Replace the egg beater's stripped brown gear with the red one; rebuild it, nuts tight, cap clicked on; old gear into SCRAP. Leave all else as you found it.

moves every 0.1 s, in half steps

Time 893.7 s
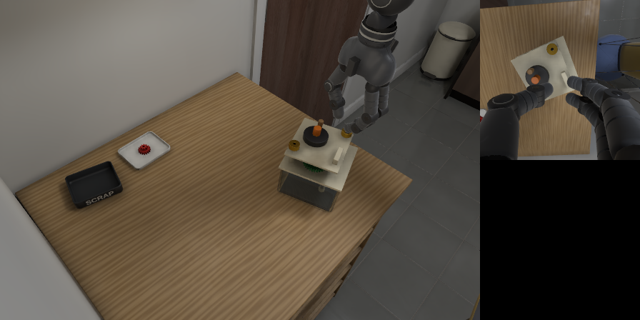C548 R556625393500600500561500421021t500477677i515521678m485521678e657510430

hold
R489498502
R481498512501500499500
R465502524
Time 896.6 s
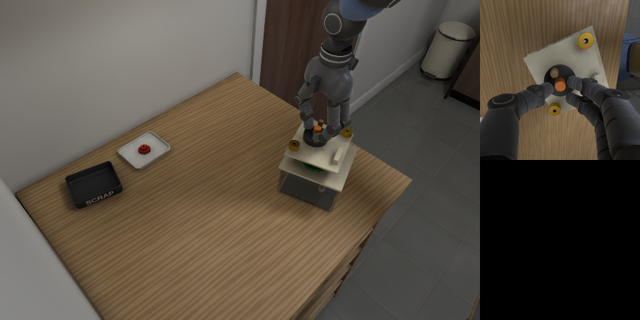C548 R544642402501600500561500421021t500477677i515521678m485521678e642518435

R500502497
R500502497
R500502497
R500502497
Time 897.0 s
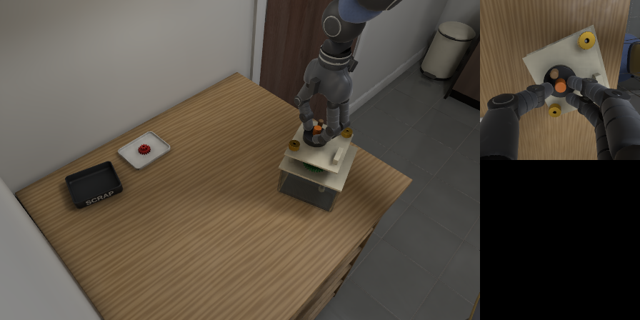C548 R544643402500600500561500421021t500477677i515521678m485521678e642518436

R500498497
hold
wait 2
Rt500500499
hold
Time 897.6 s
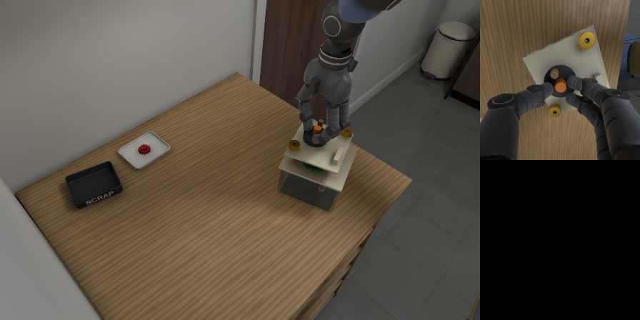C548 R544643402501600500561500421021t500477677i515521678m485521678e642518436

Rt500506500i500495500m500495500
Rt500504500
Rt500504500i500495500m500495500
Rt500505500i500495500m500494500
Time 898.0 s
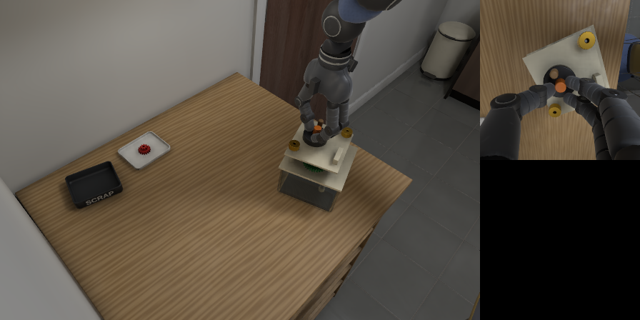C548 R544643402501600500561500421013t500481677i515517678m485516678e642518436

Ri500499500m500495500
Rt500499500m500494500
Rt500499499i500500499m500494499
Rt500502499i500498499m500498499
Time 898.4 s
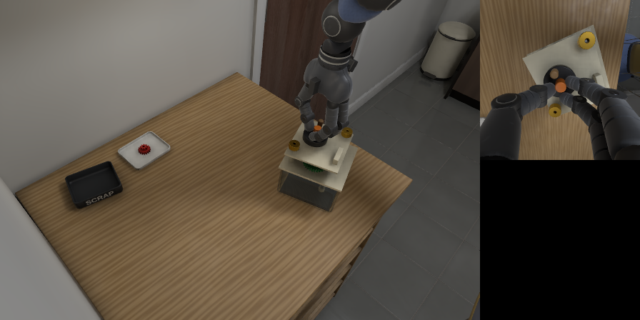C548 R544643402501600500561500421010t500482677i515517678m485509678e642518436

Rt500511496i500492497m500495497
Rt500519493i500486495m500490495
Rt500523489i500481492m500486493
R500498497499500499500t500521490m500489495
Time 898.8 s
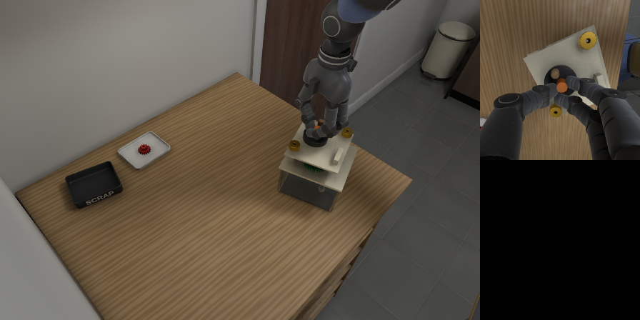C548 R544643402501600500561500421000t500486676i515517678m485500673e642518436

R502498496497500497500i500480492
R502498496496500498500m500497499
R500498497494500497500
R500498497493500496500t500519491
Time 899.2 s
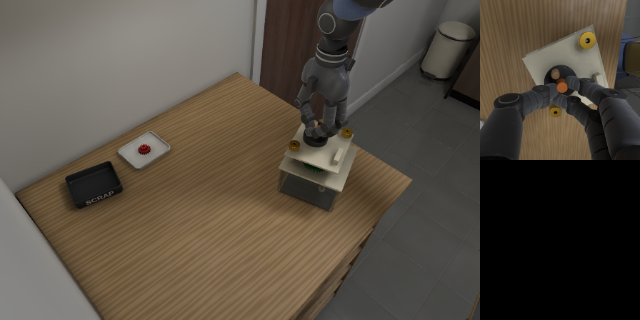C548 R544643403503600496560495420000t500486676i515517678m485499673e641519436

R500498497495500494500
R500500497495500494500
R500500497493498496500
R500498497492498494500
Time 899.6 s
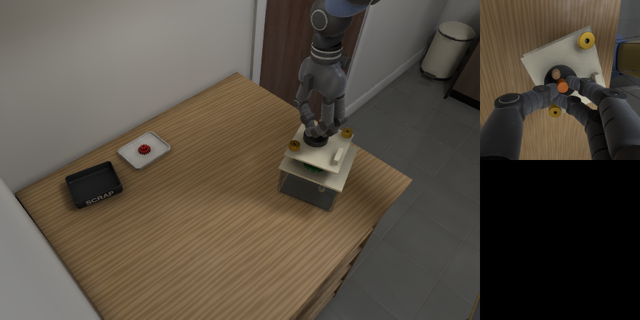C548 R543643403507599491561489421000t500487675i515518679m485499673e640520437

R500498497492500494500
R499500499492500494500i500478491m500496498
R499498499492500494500
R500498497495500494500
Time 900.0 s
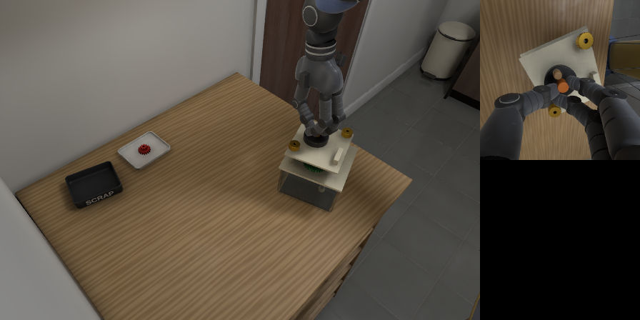C548 R543643403511598486560482422000t500488675i515518679m485499673e638522437

R500498497496500496500
hold
R500500497499500499500
hold
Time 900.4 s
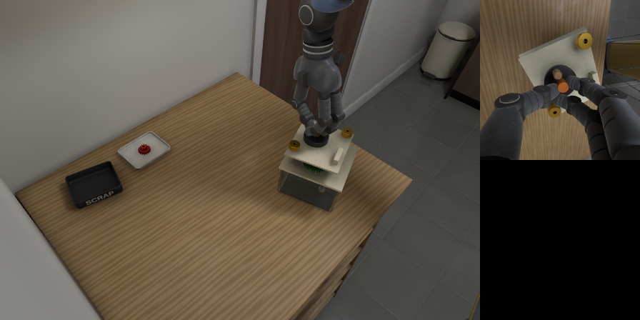C548 R543643403513598484560479422000t500488675i515518679m485499673e637522437

hold
R502498496503500503500t500514494i500481492m500498499
R503496494505500506500t500510496i500484493m500501500
R503496494508500506500t500508497i500486494m500502501
